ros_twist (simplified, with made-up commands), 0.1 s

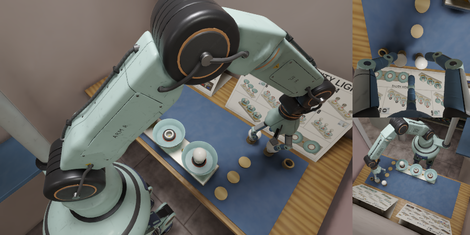R 469 -282 159, -1 1 -100, 35 94 1, 67, tips 0 -41 146, 36 21 146, -36 21 147. Base. Camera 41 -279 743, 39 42 -82, 69 -72 -4

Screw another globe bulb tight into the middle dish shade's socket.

twist: {linear: {x: 0.106, y: -0.075, z: -0.068}, angular: {x: 0.01, y: -0.03, z: 1.88}}
gripper: {position: 0.068}
thumb: {thumb_x: 0.000, thumb_y: 0.000, thumb_z: 0.000}
index: {index_x: 0.000, index_y: 0.000, index_z: 0.000}
middle: {middle_x: 0.000, middle_y: 0.000, middle_z: 0.000}
cmd_vel: {linear: {x: 0.000, y: 0.000}, angular: {z: 0.00}}
